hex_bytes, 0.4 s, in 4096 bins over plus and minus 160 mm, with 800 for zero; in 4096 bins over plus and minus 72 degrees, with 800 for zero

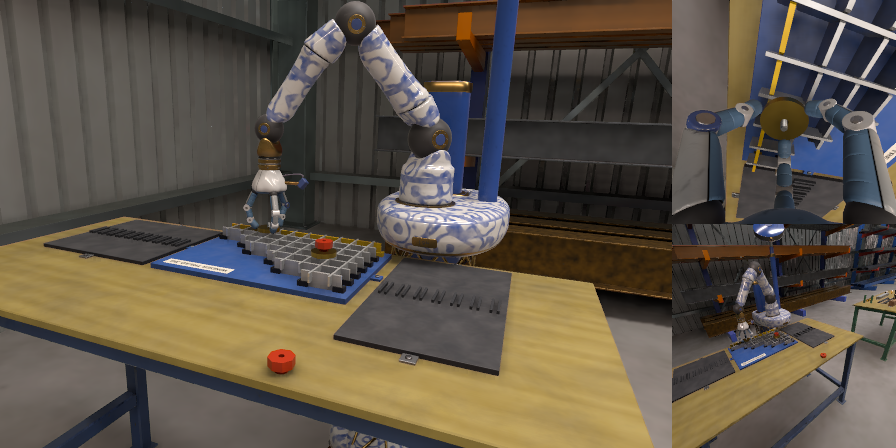R -170 294 1200, 0 100 0, -60 0 -80, 57, tips 0 -37 146, 30 18 146, -32 19 146. Base. Camera 1207, 1 23 97, 100 -3 0

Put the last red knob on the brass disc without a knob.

7FF8017337FB80E80289C8007DE80082B8118007E1810800800800800
